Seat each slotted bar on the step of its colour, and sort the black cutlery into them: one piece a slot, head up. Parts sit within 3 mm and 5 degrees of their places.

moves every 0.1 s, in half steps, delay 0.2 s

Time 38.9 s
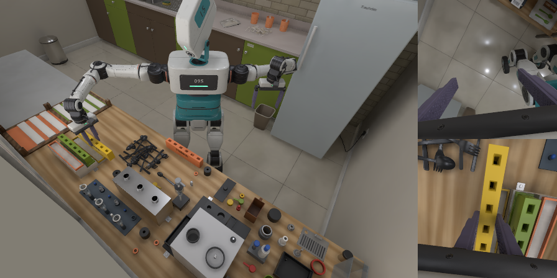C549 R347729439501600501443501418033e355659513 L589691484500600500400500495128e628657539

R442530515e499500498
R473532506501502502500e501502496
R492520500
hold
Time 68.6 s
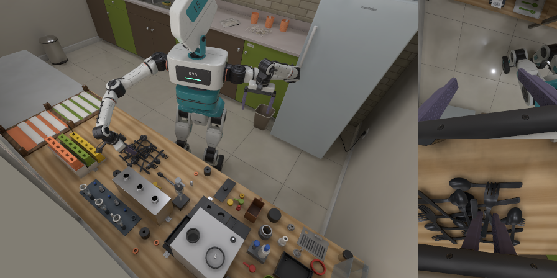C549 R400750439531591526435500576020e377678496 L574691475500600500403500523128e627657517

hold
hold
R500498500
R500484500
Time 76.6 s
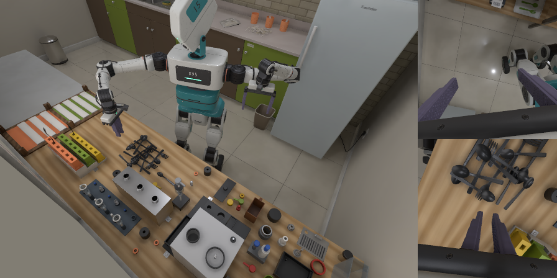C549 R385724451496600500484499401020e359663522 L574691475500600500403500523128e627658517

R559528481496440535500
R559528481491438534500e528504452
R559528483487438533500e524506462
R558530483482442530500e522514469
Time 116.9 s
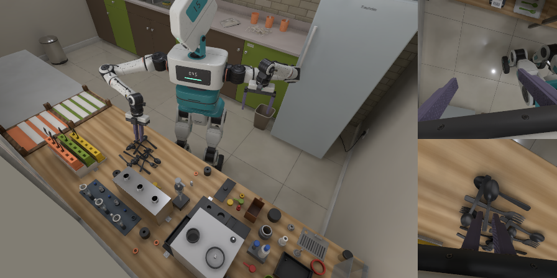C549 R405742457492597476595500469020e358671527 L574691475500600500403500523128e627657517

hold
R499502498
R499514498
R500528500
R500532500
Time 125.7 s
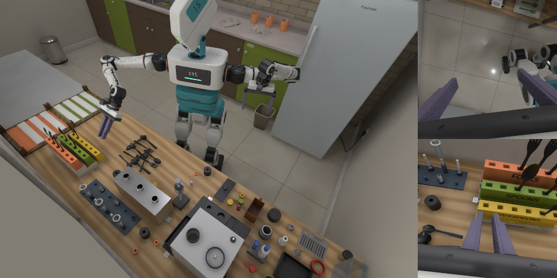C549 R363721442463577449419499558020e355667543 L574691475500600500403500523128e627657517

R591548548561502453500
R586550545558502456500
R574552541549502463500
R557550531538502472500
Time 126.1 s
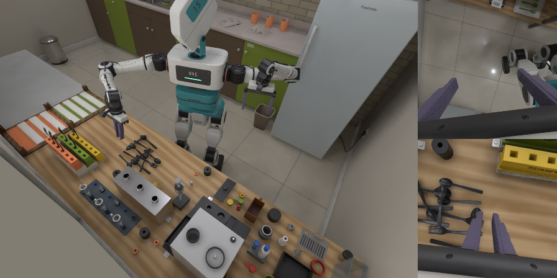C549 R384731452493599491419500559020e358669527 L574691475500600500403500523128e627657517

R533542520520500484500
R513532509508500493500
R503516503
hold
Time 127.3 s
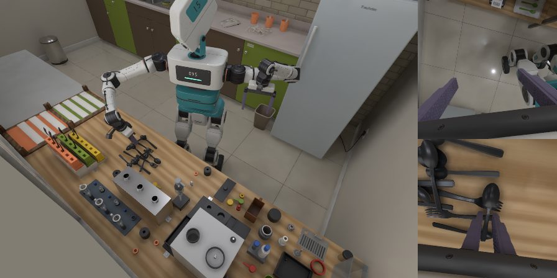C549 R396751459516596521420500560020e363678516 L574691475500600500403500523128e627657517

R500498500
R500486500
R498468499499500502500e495482504
R484452496492500507500e489472512
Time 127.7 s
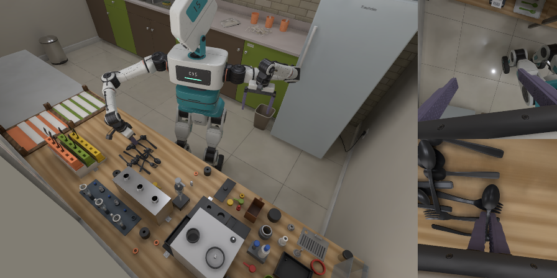C549 R396752459516596521420500561008e363678517 L574691475500600500403500523128e627657517

R467442493483500513500
R440440486471500523500
R415444479461500530500
R404448478454500534500
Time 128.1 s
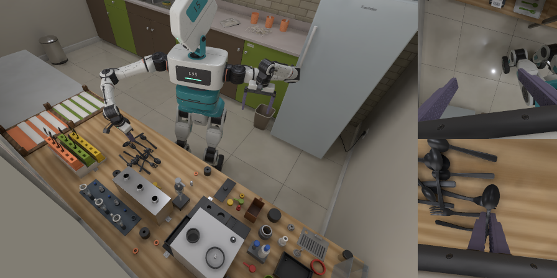C549 R393742458511598514420500560008e360673520 L574691475500600500403500523128e627657517

R400448477451500537500
R399448476451500539500
R399450476451500539500
R399448476449500540500
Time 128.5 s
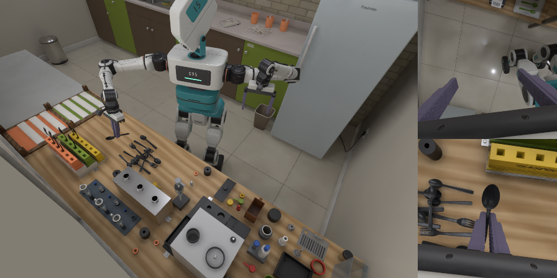C549 R372730453486597480420501560008e355667537 L574691475500600500403500523128e627657517

R399446476449500540500
R399448476449500538500
R400448477449500538500
R402450479451500537500
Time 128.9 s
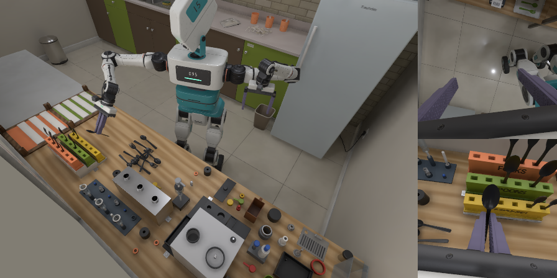C549 R350718448459574447420500561008e355664555 L574691475500600500403500523128e627657517

R408454479454500536500
R419470474463500530500
R430486468473500521500
R452500470483500513500
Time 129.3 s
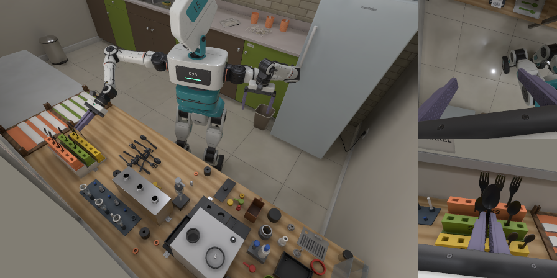C549 R329707443444537426420500560008e356661564 L574691475500600500403500523128e627657517

R470510476
R485510486
hold
hold
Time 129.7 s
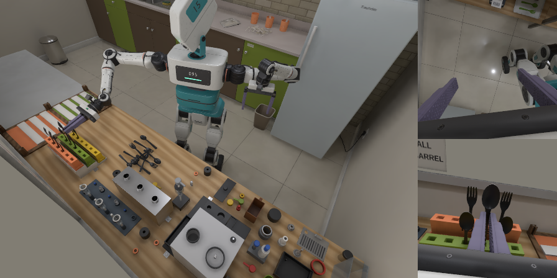C549 R318706436441520421420500560008e355665559 L574691475500600500403500523128e627657517

R501506502
R501514502498498501500
R500524500
R499532498
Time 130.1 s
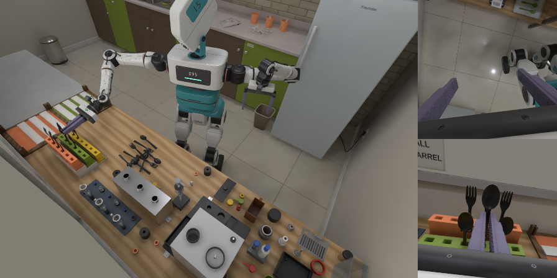C549 R317707436441520422420500560008e355665558 L574691475500600500403500523128e627657517

R499542498
R500548500
R500546500
R499536498
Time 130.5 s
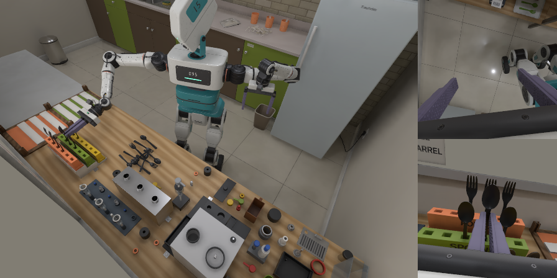C549 R317714436442519421419500559008e355667556 L574691475500600500403500523128e627657517

R498520501
hold
hold
hold
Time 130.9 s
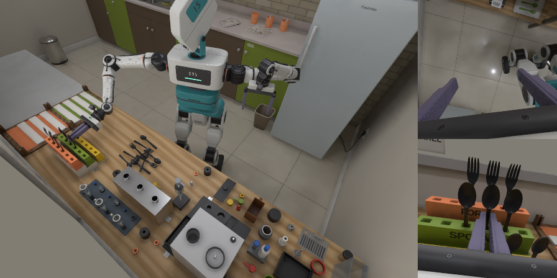C549 R317722436442519421419500559008e355670553 L574691475500600500403500523128e627657517

R502500499500500500510
R500500500500500500507
hold
R500500500
R506498507
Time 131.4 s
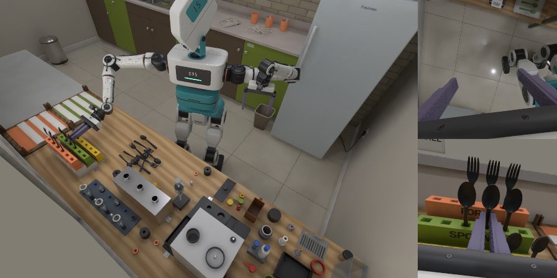C549 R317722436442519421420500559018e355670553 L574691475500600500403500523128e627657517

R514496519
R526494530502500499500
R537490539503500497500
R555496532512500490505
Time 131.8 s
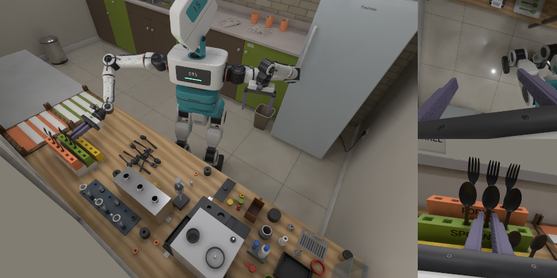C549 R319722438442519421419500559015e355669555 L574691475500600500403500523128e627657517

R573506514525500480500
R586514495536500473500
R592520486539500470500
R597522482543498469500e493510448
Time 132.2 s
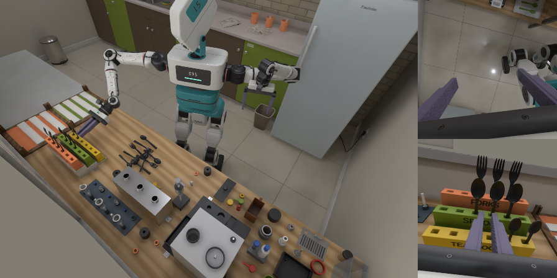C549 R330721444444532424420500559015e356664561 L574691475500600500403500523128e627657517

R605524480548498465500e493510421
R615526479551500460500
R619530480553500459500
R619528480555498459500
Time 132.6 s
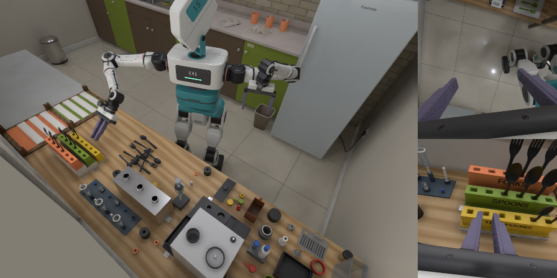C549 R351725441456566440420500559020e355666550 L574691475500600500403500523128e627657517

R617528480555498459500
R619526480553500461500
R617526480553500461500
R613526479551500462500e573512380
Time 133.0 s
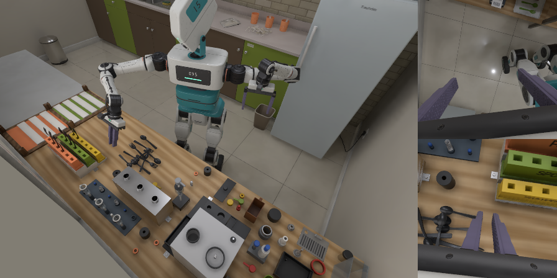C549 R377731436481594473419500559020e359669523 L574691475500600500403500523128e627657517

R599532481542500467500e574512399
R579534485534500473500
R548534492520500484500
R520532496508500493500
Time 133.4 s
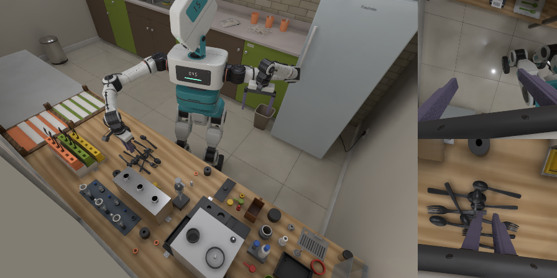C549 R402737432508599511419500558020e374672497 L574691475500600500403500523128e627657517

R504520499
hold
hold
hold
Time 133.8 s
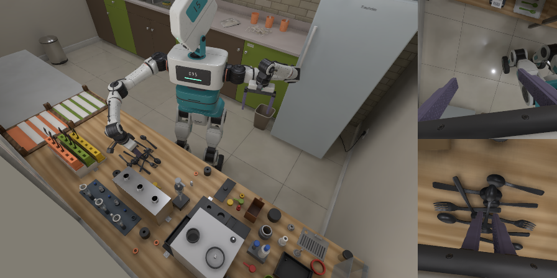C549 R409744431516596522419500558020e382676490 L574691475500600500403500523128e627657517

R498514501
R498528501
R500534500500502500500
R500532500500502500480
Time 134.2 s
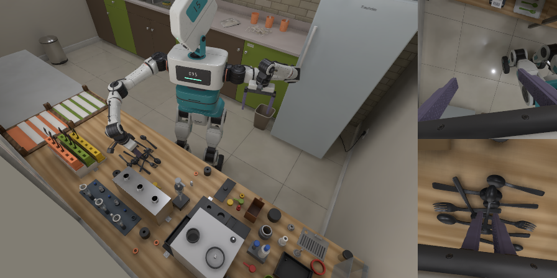C549 R409745431515597521419500558020e382676490 L574691475500600500403500523128e627657517

R500520500
hold
hold
hold
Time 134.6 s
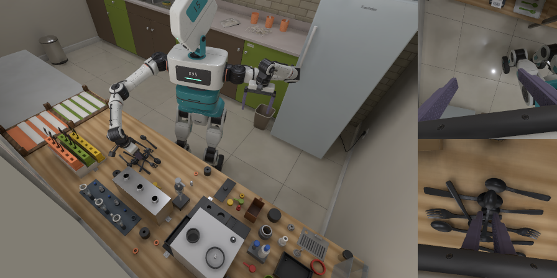C549 R408751431516596521419500559020e383679490 L574691475500600500403500523128e627657517

hold
hold
hold
R500498500
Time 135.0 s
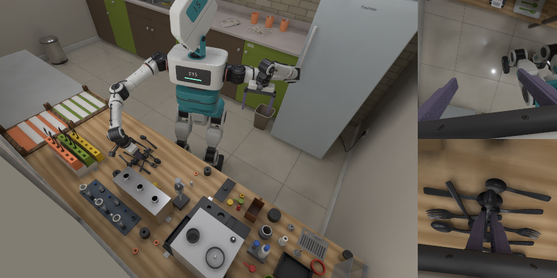C549 R408751431516597521419500559007e383679491 L574691475500600500403500523128e627657517

R500482500
R494464502499500502500
R474446505490500509500
R451436510478500517500
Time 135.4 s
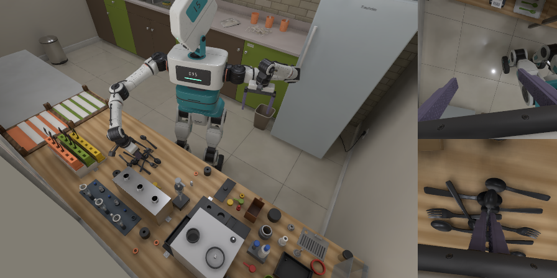C549 R408750431515597521419500559006e382678491 L574691475500600500403500523128e627657517

R421434515466502525500e424458581
R398440522457502531500
R388444524454502534500
R388448523452502537500
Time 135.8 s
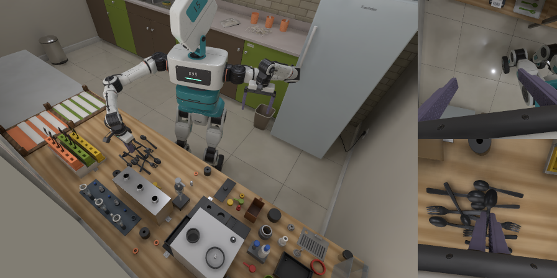C549 R398736433503600504420500559006e371671501 L574691475500600500403500523128e627657517

R386452523452502537500
R382456524451502539500
R380460525449502540500
R380466525449502540500
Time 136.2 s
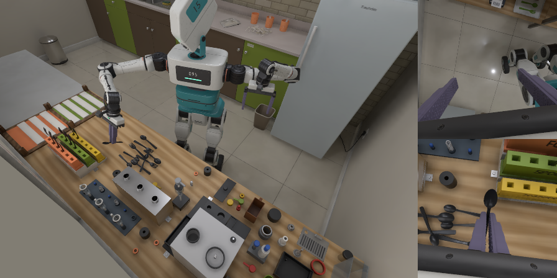C549 R372725438476592468421500561006e357667528 L574691475500600500403500523128e627657517

R384470524449502540500
R388474523451502539500
R397480520456502536500
R411490518462502532500
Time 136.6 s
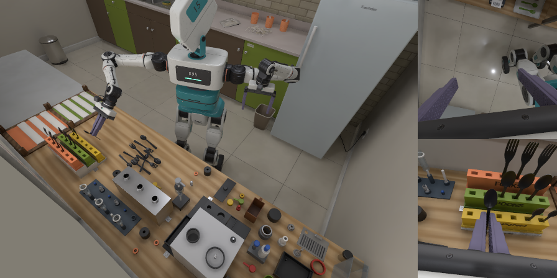C549 R346717444451562438422501562006e355664556 L574691475500600500403500523128e627657517

R441504513473500522500
R469516507487500512500
R486514502495502506500
R496506499
